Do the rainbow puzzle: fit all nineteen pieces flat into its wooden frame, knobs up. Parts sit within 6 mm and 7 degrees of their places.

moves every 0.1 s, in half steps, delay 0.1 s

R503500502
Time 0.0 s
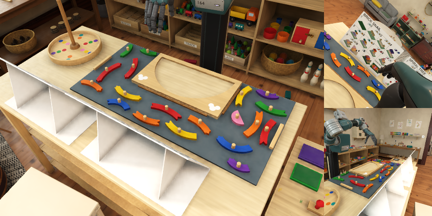C547 R497617464500600500458500409096t515488623i521606624m504606625r487607622l472604602e439587530

hold
Ri501500500r500489501l500498501
R503498500i502500500m501500500r500458494l502476507
Rm502500500r502437467l506446496
Rm502500500r503452448l507440467
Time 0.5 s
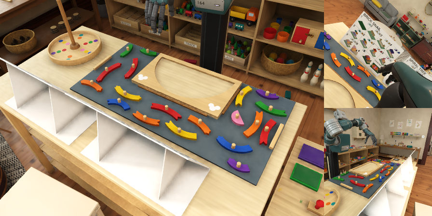C547 R497617463500600500458500409096t515488623i523605624m505606625r488560612l475574609e439587530

Ri501500500l505464455
Rl501491466
Rl500501485
Rr500500498l500501496
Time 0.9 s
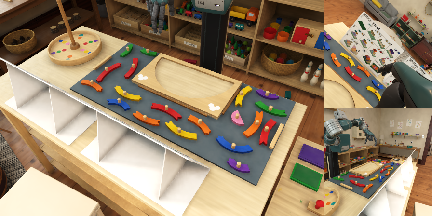C547 R497617463500600500458500409096t515488623i524605624m506606625r490540570l479538562e439587530

R504502498r500500496l500501498
R514508485500496500500r500501497
R529518464501492498500r500500498
R547532443502486497500r500500499
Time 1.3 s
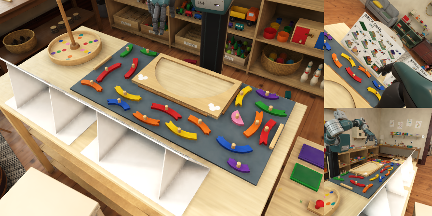C547 R500619460501600501461501408096t515488623i524605624m506606625r490540567l478539560e440588526

R563548425502482497500e538520436
R578564411501478498500e550524425
R592576406501476498500e561534418
R603588407501472498500e569546417
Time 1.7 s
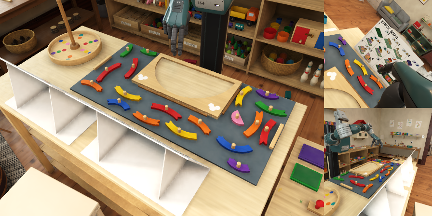C547 R516632441502600504476504403096t515488623i524605624m506606625r490540566l478539560e451593510

R610594415498472499500e576552422
R614594427494472501500e578554431
R608588441494472501500e577548443
R598578455494476501500
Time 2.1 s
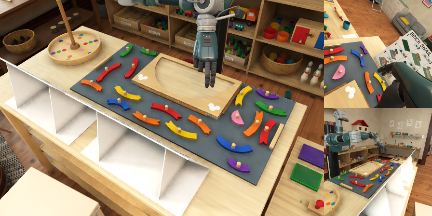C547 R539652425501600503497504400096t515488623i524605624m506606625r490540566l478539560e469604495

R583562469493480502500
R561546481494486501500
R534526491496492499500
R512510497
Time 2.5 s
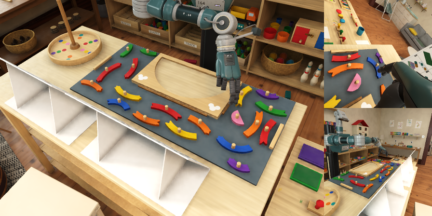C547 R553662420500600500508500400096t515488623i524605624m506606625r490540566l478539560e479610490

hold
R500498503
hold
hold
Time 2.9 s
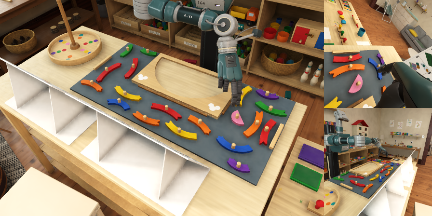C547 R553662420500600500508500400096t515488623i524605624m506606625r490540566l478539560e479611490

hold
hold
R503498502
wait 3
B500504498
B498514491
